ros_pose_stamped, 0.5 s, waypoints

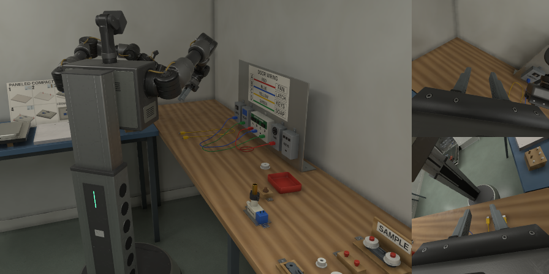R 537 -122 1043, -63 37 -68, 69 67 -28, 42. L 701 16 1140, 77 -42 -47, -48 -88 0, 42. Base. Camera -1353 -914 1568, 89 31 -35, 32 -95 -2
right_pose: {position: {x: 0.5373, y: -0.1223, z: 1.0432}, orientation: {x: -0.408, y: -0.820, z: -0.026, w: 0.400}}
right_gripper: {position: 0.0421}
left_pose: {position: {x: 0.7008, y: 0.0164, z: 1.1399}, orientation: {x: 0.831, y: -0.214, z: 0.498, w: 0.127}}
left_gripper: {position: 0.0419}
base: {forward: 0.0000, left: 0.0000, turn_left: 0.000}

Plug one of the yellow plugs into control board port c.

right_pose: {position: {x: 0.5954, y: -0.1492, z: 0.9118}, orientation: {x: -0.408, y: -0.798, z: -0.158, w: 0.414}}
left_pose: {position: {x: 0.7006, y: 0.0159, z: 1.1400}, orientation: {x: 0.831, y: -0.214, z: 0.498, w: 0.127}}
